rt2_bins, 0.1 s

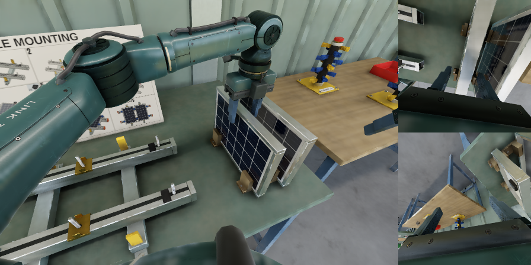R 437 -352 259, 51 -1 -86, 0 100 -1, 110. L 527 -48 200, 0 1 -100, 50 -86 -1, 60. Base. Head 8 43. Camera 111 12 508, 72 11 -68, 15 -99 0

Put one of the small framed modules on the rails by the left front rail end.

0 128 128 128 128 128 128 0 128 128 118 128 128 128 116 128 128 128 128 128
